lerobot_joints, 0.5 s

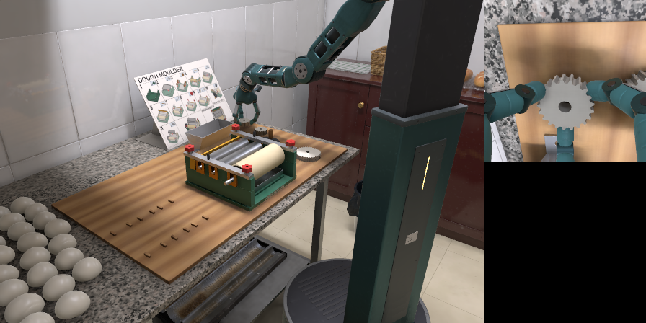R joints -17 32 52 -26 -43 -142, 627 127 49, 13 -1 -99, -98 14 -13, 44, tips 0 -31 152, 27 15 152, -26 15 152. Torso joints 715. Base. Camera -788 871 644, 80 -41 -44, -46 -89 -1
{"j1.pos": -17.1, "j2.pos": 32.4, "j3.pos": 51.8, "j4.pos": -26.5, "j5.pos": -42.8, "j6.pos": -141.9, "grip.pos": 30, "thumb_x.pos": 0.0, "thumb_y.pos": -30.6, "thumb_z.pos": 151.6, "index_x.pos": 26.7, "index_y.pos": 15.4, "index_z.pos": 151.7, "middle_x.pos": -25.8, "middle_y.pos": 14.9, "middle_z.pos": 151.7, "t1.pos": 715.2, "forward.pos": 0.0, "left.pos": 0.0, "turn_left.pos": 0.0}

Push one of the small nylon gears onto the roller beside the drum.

{"j1.pos": -16.4, "j2.pos": 22.0, "j3.pos": 81.8, "j4.pos": -17.9, "j5.pos": -73.5, "j6.pos": -140.2, "grip.pos": 20, "thumb_x.pos": 0.0, "thumb_y.pos": -5.2, "thumb_z.pos": 140.5, "index_x.pos": -5.4, "index_y.pos": -3.0, "index_z.pos": 132.7, "middle_x.pos": 5.9, "middle_y.pos": -3.3, "middle_z.pos": 132.7, "t1.pos": 715.3, "forward.pos": 0.0, "left.pos": 0.0, "turn_left.pos": 0.0}
